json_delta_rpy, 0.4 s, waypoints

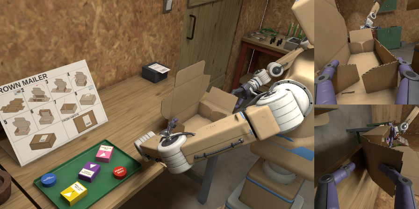R 348 -228 870, 24 87 -44, 18 41 89, 49, tips 0 -34 146, 0 32 146. L 378 101 875, -9 -99 -7, -99 9 -10, 126, tips 0 72 146, 0 -71 147. Base. Camera -100 960 1603, 51 -67 -54, -76 -64 8

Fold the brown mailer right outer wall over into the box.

{"right": {"position": {"x": 20.9, "y": 69.8, "z": 13.7}, "rotation": {"roll": -2.9, "pitch": -5.8, "yaw": 12.4}, "grip": 0.40, "index": {"index_x": 0.0, "index_y": 1.1, "index_z": 0.0}}, "left": {"position": {"x": -2.5, "y": -0.3, "z": -6.0}, "rotation": {"roll": 0.1, "pitch": 2.5, "yaw": -0.5}, "grip": 0.98, "thumb": {"thumb_x": 0.0, "thumb_y": -0.9, "thumb_z": 0.6}, "index": {"index_x": 0.0, "index_y": 2.5, "index_z": 0.9}}, "base": {"forward": -0.1, "left": 0.0, "turn_left": 0.0}}
